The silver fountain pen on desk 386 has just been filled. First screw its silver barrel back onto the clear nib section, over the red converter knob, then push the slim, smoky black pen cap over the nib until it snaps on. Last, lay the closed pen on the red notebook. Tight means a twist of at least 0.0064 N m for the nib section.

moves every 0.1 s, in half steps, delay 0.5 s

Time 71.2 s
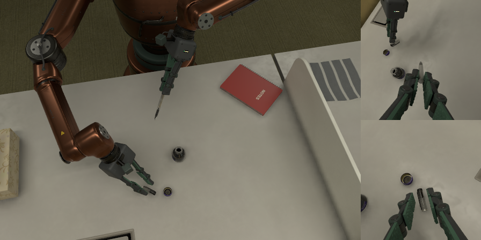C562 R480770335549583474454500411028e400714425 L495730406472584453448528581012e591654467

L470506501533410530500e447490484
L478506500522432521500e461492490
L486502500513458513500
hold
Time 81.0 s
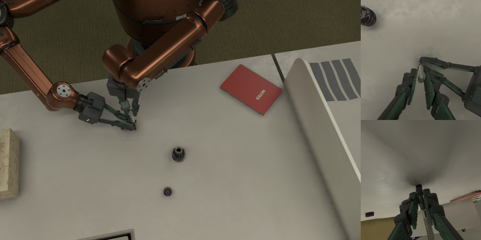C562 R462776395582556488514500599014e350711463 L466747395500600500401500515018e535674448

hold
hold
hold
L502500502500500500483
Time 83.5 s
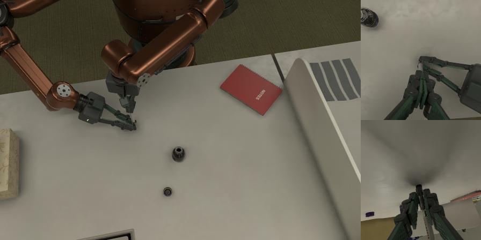C562 R462776395582556488515500599014e350711463 L465745395499600499401500515000e535673448

R500498500 L592456502498504500500
R500490502 L625476500496506500500e617460515
R504478502498500502500 L649496498496506500500
R515462506492496503500 L663508498496506500500
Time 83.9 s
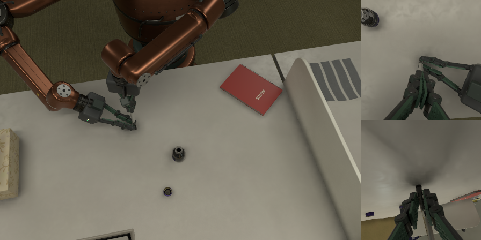C562 R462776395582556489514499599013e350711463 L467744395500600500401500515000e537672448

R533452512481488506500 L669514500496506500500
R564456521465476510500 L671516499496506500500
R597464533448464514500 L673520499494508499500
R628480542433450521500e554478429 L673518499
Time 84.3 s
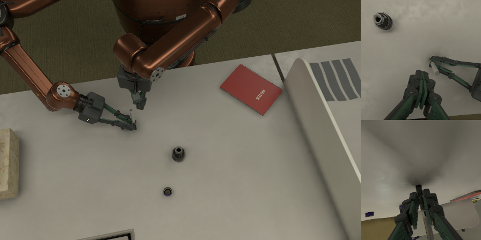C562 R462776395582556488514500599012e350710463 L480739395500600498401500517000e552666450

R649488551423442524500e576476410 L673518499494508499500
R659494554417436527500 L673518499
R663498556414432529500 L671516501494508499500
R665498558414430529500 L666508512492510499500e611500574
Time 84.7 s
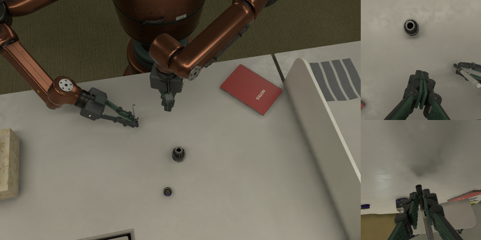C562 R467770397581558488508510599012e352707460 L504741394500600495402501520000e574665454

R665500556414428529500 L658494523488516499500e611492589
R665500556416428529500 L648476546482522496500
R665500556416426531500 L638458565476528495500
R665500554418426531500 L628444582471534493500
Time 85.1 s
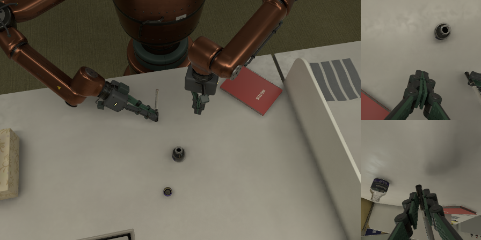C562 R491768404576563487473550582012e364703446 L533744393499600492403501524000e593667462

R665498554420424532500e702454440 L623432592469536493500
R665498556422422530500e706452456 L620428598467538490500
R665498556424420530500e714448475 L618426599467538488500
R665500558426420530500 L618426599467538486500
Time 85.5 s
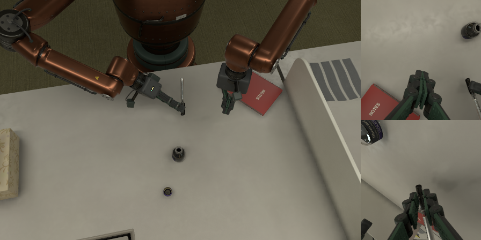C562 R513768412572568486444569546012e387695430 L553743397499599486405503531000e610665476

R667498556426418530500 L618426599468538484500
R665498558428416530500 L618424601466536484500
R665500558430416531500e701472542 L616426601466536482500
R659502556434418531500e687484553 L610430597468532482500
